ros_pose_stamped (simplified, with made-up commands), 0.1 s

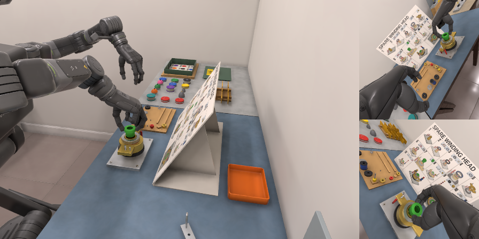R 477 -18 108, 0 0 -100, 97 26 0, 31, tips 14 23 124, 23 69 126, 7 70 126, -10 43 56, -22 42 50. L 434 274 162, 0 0 -100, -81 58 0, 61, tips 15 -9 124, 24 -85 126, 6 -85 125, -10 -40 66, -21 -40 59. Base. Camera 619 -703 533, 2 87 -50, 100 -1 3
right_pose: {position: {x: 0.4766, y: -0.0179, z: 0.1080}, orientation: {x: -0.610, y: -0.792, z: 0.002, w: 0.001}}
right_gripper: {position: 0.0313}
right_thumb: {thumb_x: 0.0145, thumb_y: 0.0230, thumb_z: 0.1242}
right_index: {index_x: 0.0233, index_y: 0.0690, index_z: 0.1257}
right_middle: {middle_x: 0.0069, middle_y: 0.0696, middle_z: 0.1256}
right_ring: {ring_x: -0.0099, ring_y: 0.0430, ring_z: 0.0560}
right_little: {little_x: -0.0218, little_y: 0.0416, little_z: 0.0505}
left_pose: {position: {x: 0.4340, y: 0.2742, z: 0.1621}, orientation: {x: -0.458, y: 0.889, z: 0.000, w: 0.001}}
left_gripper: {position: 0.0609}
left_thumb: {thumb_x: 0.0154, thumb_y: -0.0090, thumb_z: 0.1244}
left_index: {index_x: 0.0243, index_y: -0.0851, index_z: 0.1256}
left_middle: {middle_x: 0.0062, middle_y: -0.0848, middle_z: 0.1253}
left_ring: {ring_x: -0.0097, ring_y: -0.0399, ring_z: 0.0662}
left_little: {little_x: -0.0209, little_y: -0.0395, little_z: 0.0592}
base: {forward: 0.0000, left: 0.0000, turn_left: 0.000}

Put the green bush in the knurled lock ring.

right_pose: {position: {x: 0.4764, y: -0.0180, z: 0.1030}, orientation: {x: -0.610, y: -0.792, z: 0.002, w: 0.000}}
right_gripper: {position: 0.0161}
right_thumb: {thumb_x: 0.0160, thumb_y: 0.0344, thumb_z: 0.1217}
right_index: {index_x: 0.0227, index_y: 0.0627, index_z: 0.1241}
right_middle: {middle_x: 0.0069, middle_y: 0.0640, middle_z: 0.1241}
right_ring: {ring_x: -0.0100, ring_y: 0.0429, ring_z: 0.0559}
right_little: {little_x: -0.0214, little_y: 0.0416, little_z: 0.0504}
left_pose: {position: {x: 0.4341, y: 0.2742, z: 0.1620}, orientation: {x: -0.458, y: 0.889, z: 0.001, w: 0.001}}
left_thumb: {thumb_x: 0.0154, thumb_y: -0.0093, thumb_z: 0.1244}
left_index: {index_x: 0.0243, index_y: -0.0854, index_z: 0.1255}
left_middle: {middle_x: 0.0063, middle_y: -0.0848, middle_z: 0.1253}
left_ring: {ring_x: -0.0097, ring_y: -0.0401, ring_z: 0.0656}
left_little: {little_x: -0.0216, little_y: -0.0395, little_z: 0.0586}
